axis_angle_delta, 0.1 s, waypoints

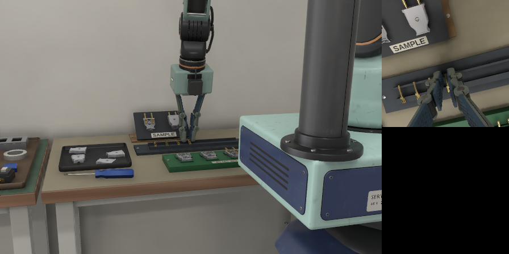R 552 130 888, 22 0 -98, -1 -100 0, 11. Base. Camera -486 393 1179, 94 -24 -25, -25 -97 1

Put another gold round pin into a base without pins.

position: 0.0 0.0 -0.1; gripper: 0.0
base: 0.0 0.0 0.0
